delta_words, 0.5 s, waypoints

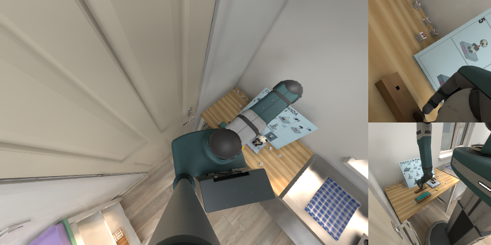R 482 987 351, 13 98 -11, 64 0 77, 7, tips 15 31 125, 15 62 126, 6 43 74. Base. Camera 1027, 0 93 36, 100 0 0

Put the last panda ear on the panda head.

R down 3 away 1 cw 1 close 7t500506500i500494500m501500498 B500500500
